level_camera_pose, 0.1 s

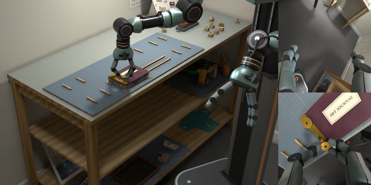R -61 931 1627, 0 100 0, 97 0 22, 14, tips 0 -16 145, 12 16 146, -12 15 146. L 290 726 1044, -38 77 -51, -91 -40 7, 126, tips 0 75 145, 12 -74 147, -12 -74 147. Base. Camera 1008, 1 53 85, 100 -1 0
R485733657500600500597500522014t500500500i500500500m500500500 L572682511462577449409460507126t500500500i500500500m500500500 B500500500

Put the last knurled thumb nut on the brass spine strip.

R485735657500600500597500522000t500510495i500491497m500492497
